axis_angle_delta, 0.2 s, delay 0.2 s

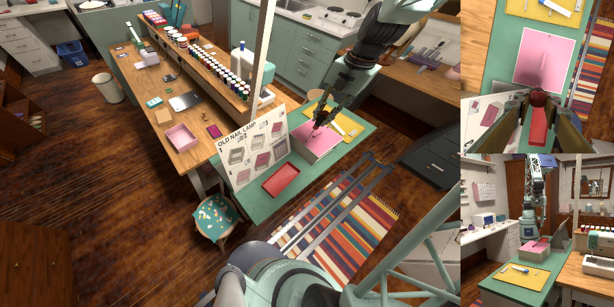R 690 144 1075, 0 0 -100, -34 -94 0, 31. Base. Camera 41 245 1565, 48 27 -84, 50 -87 0

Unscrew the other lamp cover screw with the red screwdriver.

position: -0.1 -0.2 0.1; rotation: 0.00 0.00 -1.00 37.8; gripper: 0.0
base: 0.0 0.0 0.0
